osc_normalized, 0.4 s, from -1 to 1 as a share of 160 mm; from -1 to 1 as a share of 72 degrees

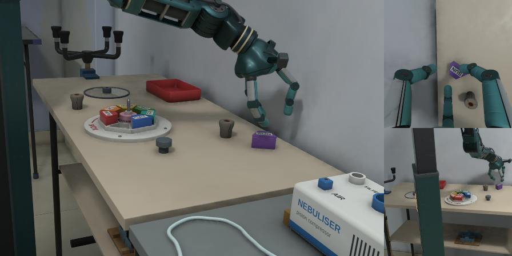R 411 387 76, 29 19 -94, -79 -51 -34, 53, tips 0 -35 152, 30 17 153, -31 18 153. Base. Camera 817 -460 338, -56 77 -31, 80 60 5

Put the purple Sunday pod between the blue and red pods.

[-0.006, 0.002, -0.164, 0.000, 0.000, 0.000, 0.27, 0.000, 0.000, 0.000, 0.000, 0.000, 0.000, 0.000, 0.000, 0.000, 0.000, 0.000, 0.000]
